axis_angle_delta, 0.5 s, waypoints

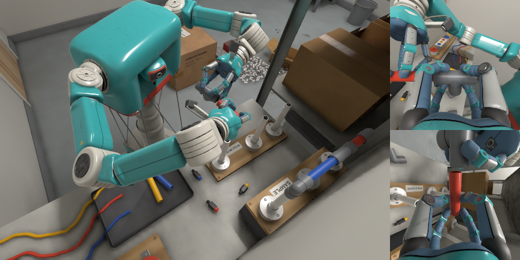R 535 -179 1141, 6 85 -52, 84 24 49, 25, tips 0 -19 122, 20 0 122, 0 20 122, -19 0 122. L 437 -152 1157, -20 -92 -32, -63 -13 76, 33, tips 0 21 121, 22 0 121, 0 -25 122, -25 0 122. Base. Camera 606 -535 1580, -26 49 -83, 86 50 3

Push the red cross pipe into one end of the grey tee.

right position: -0.8 0.6 0.5; rotation: 0.01 0.13 0.99 0.5; gripper: 1.0; thumb: 0.0 0.9 -0.4; index: -1.3 -0.2 -0.7; middle: 0.0 -1.0 -0.5; ring: 1.2 -0.2 -0.5
left position: 0.0 0.0 0.0; gripper: 1.8; thumb: 0.0 -2.8 -1.8; index: -3.8 -0.3 -2.7; middle: -0.1 4.2 -3.4; ring: 4.2 -0.2 -3.3
base: 0.0 0.0 0.0
